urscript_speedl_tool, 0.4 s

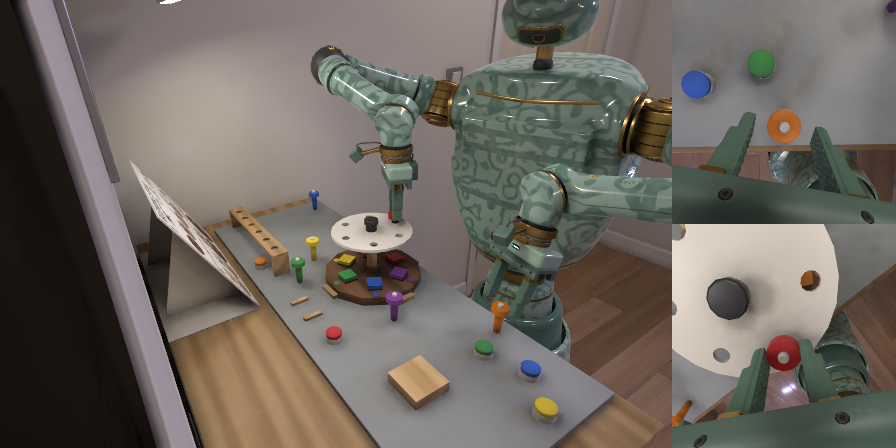R 115 388 828, 1 100 0, -5 0 100, 30. L 280 464 592, -26 96 -9, -32 0 95, 54. Base. Camera 550, -2 45 89, 100 5 0

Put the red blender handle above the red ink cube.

speedl(in_tool([0.000, 0.002, 0.023, 0.00, 0.00, 0.00]), a=5) # right
rq_move(209) # right
speedl(in_tool([-0.001, 0.000, 0.014, 0.00, 0.00, 0.00]), a=5) # left
rq_move(131) # left
set_base([0.000, 0.000, 0.000])
